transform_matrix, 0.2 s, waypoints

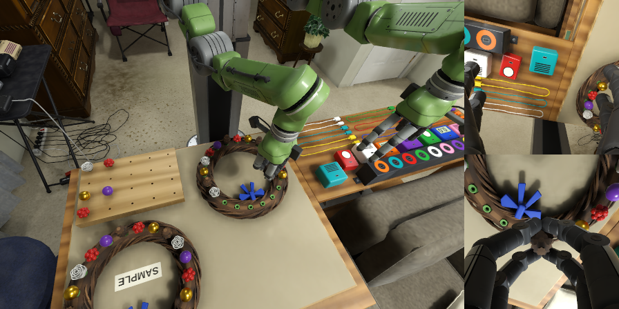R 586 -45 152, -1 -1 -100, -49 87 0, 0, tips 19 -6 146, 18 7 147, -18 7 146, -18 -7 146. L 644 228 256, 0 0 -100, 19 -98 0, 126, tips 18 74 147, 18 -74 147, -18 -74 147, -18 74 147. Base. Camera 833 -258 627, -54 22 -81, 30 95 6
right matrix: -0.873 -0.488 -0.006 0.586 -0.488 0.873 -0.008 -0.045 0.009 -0.004 -1.000 0.152; gripper: 0.000; thumb: 0.019 -0.006 0.146; index: 0.018 0.007 0.147; middle: -0.018 0.007 0.146; ring: -0.018 -0.007 0.146
left matrix: 0.982 0.191 -0.001 0.644 0.191 -0.982 0.005 0.228 0.000 -0.005 -1.000 0.256; gripper: 0.126; thumb: 0.018 0.074 0.147; index: 0.018 -0.074 0.147; middle: -0.018 -0.074 0.147; ring: -0.018 0.074 0.147
base: 0.000 0.000 0.000

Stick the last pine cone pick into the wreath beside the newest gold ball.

right matrix: -0.872 -0.489 0.000 0.598 -0.489 0.872 -0.001 -0.005 0.001 -0.001 -1.000 0.149; thumb: 0.019 -0.002 0.144; index: 0.018 -0.001 0.144; middle: -0.018 0.001 0.144; ring: -0.018 0.000 0.144
